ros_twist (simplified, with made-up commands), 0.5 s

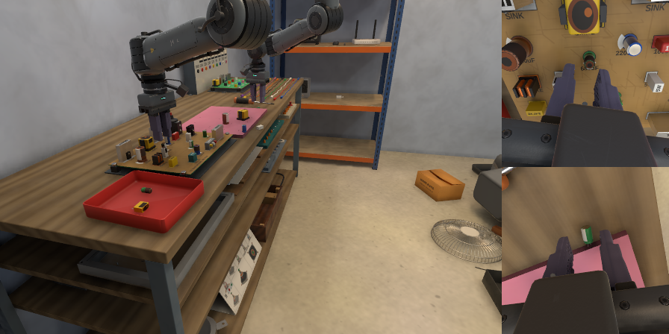R 350 -416 809, 0 0 -100, -100 5 0, 33. L 356 197 836, 0 0 -100, -5 -100 0, 25. Base. Camera -276 832 1127, 43 -80 -43, -89 -46 -3

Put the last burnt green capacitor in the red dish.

right_twist: {linear: {x: 0.000, y: 0.000, z: -0.003}, angular: {x: 0.00, y: 0.00, z: 0.00}}
right_gripper: {position: 0.025}
left_twist: {linear: {x: 0.013, y: -0.008, z: -0.006}, angular: {x: 0.00, y: 0.00, z: -0.03}}
left_gripper: {position: 0.025}
cmd_vel: {linear: {x: 0.000, y: 0.000}, angular: {z: 0.000}}
